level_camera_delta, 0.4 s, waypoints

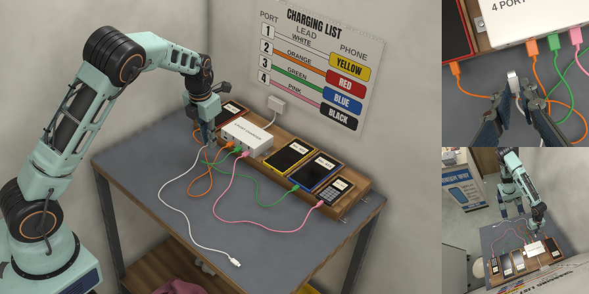R -20 914 1115, 12 98 12, 71 0 -71, 15. Base. Camera 1843, 1 65 76, 100 -2 0

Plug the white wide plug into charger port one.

R526506515500500500485 B500500500
